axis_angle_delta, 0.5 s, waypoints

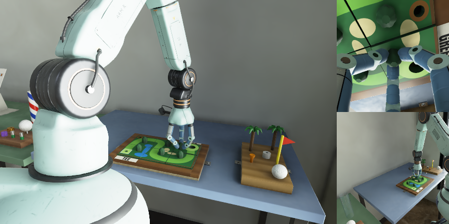R 294 -253 45, 1 -3 -100, 40 -92 4, 13, tips 0 -15 145, 14 8 146, -11 7 146. Base. Camera -491 -199 410, 96 0 -29, 1 -100 4

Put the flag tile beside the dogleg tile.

position: 0.0 0.1 -0.4; rotation: -0.60 0.25 0.76 0.3; gripper: 1.0; thumb: 0.0 -0.1 0.0; index: 0.1 0.1 0.0; middle: -0.1 0.1 0.0
base: 0.0 0.0 0.0
